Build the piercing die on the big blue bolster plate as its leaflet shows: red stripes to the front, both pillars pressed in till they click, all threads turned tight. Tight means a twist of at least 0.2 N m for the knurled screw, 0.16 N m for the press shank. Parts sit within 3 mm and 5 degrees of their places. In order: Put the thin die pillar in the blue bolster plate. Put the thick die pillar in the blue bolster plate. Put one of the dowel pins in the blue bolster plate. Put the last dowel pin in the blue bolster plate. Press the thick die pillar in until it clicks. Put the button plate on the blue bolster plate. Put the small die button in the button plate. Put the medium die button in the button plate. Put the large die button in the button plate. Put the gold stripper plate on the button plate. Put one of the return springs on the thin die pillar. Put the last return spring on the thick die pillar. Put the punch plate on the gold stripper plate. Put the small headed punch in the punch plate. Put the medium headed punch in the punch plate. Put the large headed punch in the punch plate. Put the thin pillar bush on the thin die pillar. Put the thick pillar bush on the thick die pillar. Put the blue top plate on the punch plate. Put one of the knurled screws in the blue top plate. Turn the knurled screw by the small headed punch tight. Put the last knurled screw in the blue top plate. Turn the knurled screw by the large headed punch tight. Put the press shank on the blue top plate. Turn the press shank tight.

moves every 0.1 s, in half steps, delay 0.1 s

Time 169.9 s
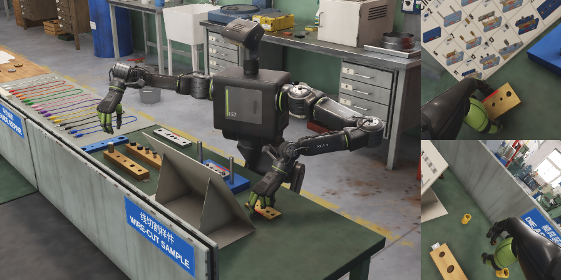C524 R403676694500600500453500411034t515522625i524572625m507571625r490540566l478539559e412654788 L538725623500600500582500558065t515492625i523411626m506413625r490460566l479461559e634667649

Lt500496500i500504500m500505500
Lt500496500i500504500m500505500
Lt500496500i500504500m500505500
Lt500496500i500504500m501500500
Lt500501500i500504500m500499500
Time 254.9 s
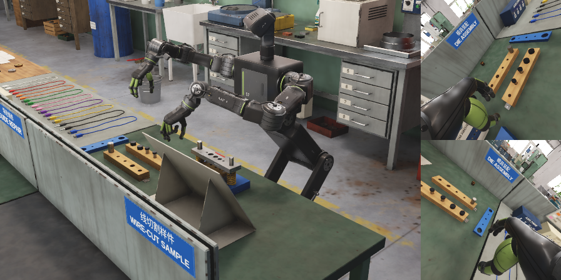C524 R418677802500600500423500436068t515505624i524588626m506588625r490541566l479540559e463653886 L457691707499600501599501515035t515478624i524428625m506428625r490460566l479461560e553662679

L423530556
L430538551500500500500
L443544540
L461542528
L482536514e482510520
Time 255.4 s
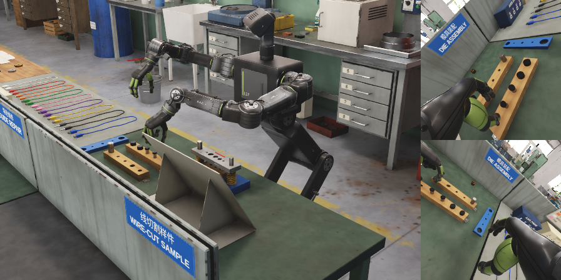C524 R418677802500600500423500436068t515505624i524588626m506588625r490541566l479540559e463653886 L438702721500600501599500515035t515478624i524428625m506428625r490460566l479461560e534665694

L496524504
L500508500
hold
hold
hold
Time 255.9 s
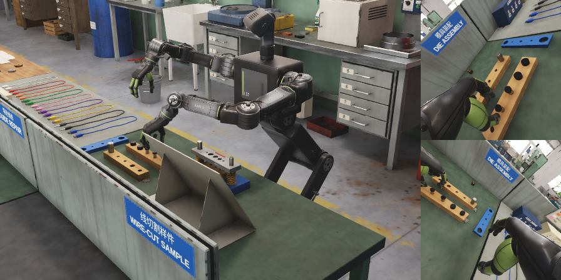C524 R418677802500600500423500436068t515505624i524588626m506588625r490541566l479540559e463653886 L436706723500600501599500515035t515478624i524428625m506428625r490460566l479461560e532667696

L504498498
hold
hold
hold
L502508500498500500500
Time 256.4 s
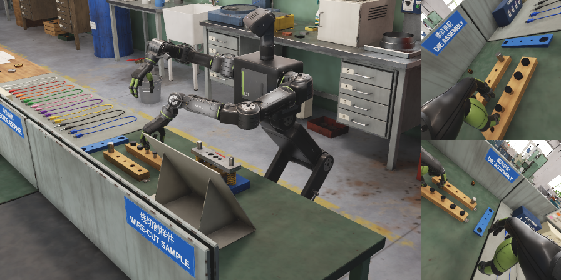C524 R418677802500600500423500436068t515505624i524588626m506588625r490541566l479540559e463653886 L436707722499600501599500515035t515478624i524428625m506428625r490460566l479461560e532667696

L502518498
L504524498
L504526498500500498500
L504520498
L502512500
